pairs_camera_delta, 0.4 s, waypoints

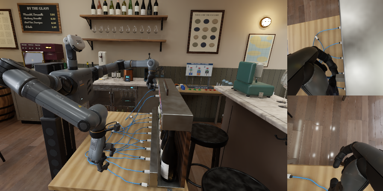R -147 280 654, 36 64 67, -47 75 -46, 11, tips 17 27 107, 26 66 109, 6 43 75, -13 41 67. L 92 -43 1246, 27 88 -39, 43 -47 -77, 0, tips 14 -39 106, 25 -55 110, 6 -45 63, -14 -43 56. Base. Camera 636, 2 -96 -28

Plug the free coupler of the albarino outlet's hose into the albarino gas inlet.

R: position x=+3 y=+3 z=+0 rotation rx=+0.1 ry=-0.1 rz=+0.2 grip=+1 thumb thumb_x=+0 thumb_y=+0 thumb_z=+0 index index_x=+0 index_y=+0 index_z=+0 middle middle_x=+0 middle_y=+0 middle_z=+0 ring ring_x=+0 ring_y=+0 ring_z=-1 | L: position x=+9 y=+2 z=-3 rotation rx=-0.1 ry=+0.5 rz=-0.4 grip=+1 thumb thumb_x=+5 thumb_y=-10 thumb_z=-5 index index_x=-1 index_y=+16 index_z=-10 middle middle_x=+0 middle_y=+0 middle_z=+0 ring ring_x=+0 ring_y=+1 ring_z=+0 | base forward=+0 left=+0 turn_left=+0.0
